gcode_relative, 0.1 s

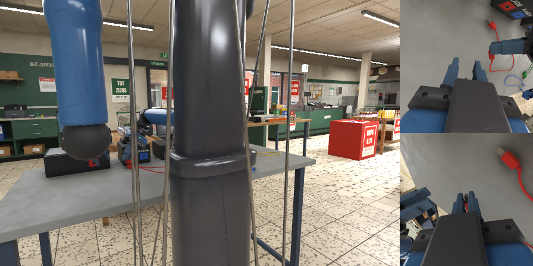R 495 56 71, -25 53 -81, 35 -73 -58, 12. L 443 159 99, 34 -42 -84, 0 -90 45, 32. Base. Camera -471 221 320, 86 -48 -15, -49 -87 -1

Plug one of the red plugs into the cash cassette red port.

T1 G91 G1 X-2.5 Y0.2 Z1.5 A2.0 B0.9 C-3.2 S0.0
T2 G91 G1 X-0.7 Y-9.3 Z0.3 A-1.1 B-0.1 C0.0 S32.3
